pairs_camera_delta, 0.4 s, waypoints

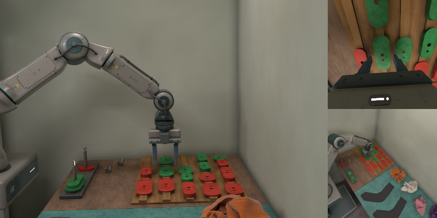R 7 189 1524, 3 99 16, 100 -3 -2, 61. Base. Camera 478, -3 -99 -16

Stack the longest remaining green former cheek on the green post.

position x=+1 y=+27 z=+5 rotation rx=+0.0 ry=-0.5 rz=-0.1 | base forward=+0 left=+0 turn_left=+0.0
